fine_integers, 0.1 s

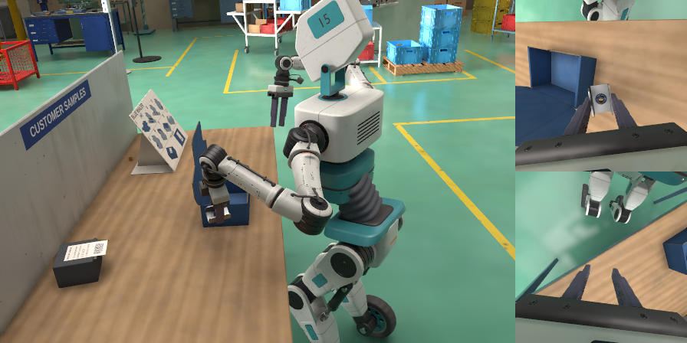R 430 -166 156, 0 25 -97, 0 97 25, 52. L 210 475 105, 33 -29 -90, -76 49 -43, 45. Base. Camera -663 1332 820, 57 -70 -43, -79 -61 -6
43035,-16624,15629,11,-31140,-3939,5232,20954,47456,10514,-13784,25739,-6223,4540,0,0,0

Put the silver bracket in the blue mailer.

43074,-16633,15658,10,-31143,-3954,5232,22529,42950,12291,-13266,26477,-5277,3554,-2,6,2
